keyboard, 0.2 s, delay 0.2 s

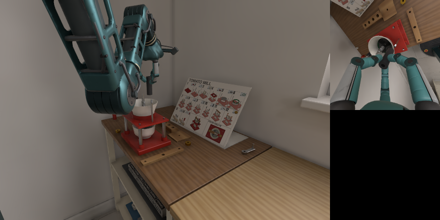R -64 102 698, -8 93 35, -47 27 -84, 16, tips 0 -15 151, 13 8 152, -16 9 152. Base. Camera 420, 0 32 95, 100 1 0

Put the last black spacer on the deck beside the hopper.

> d4 f7 s2 k1 x15
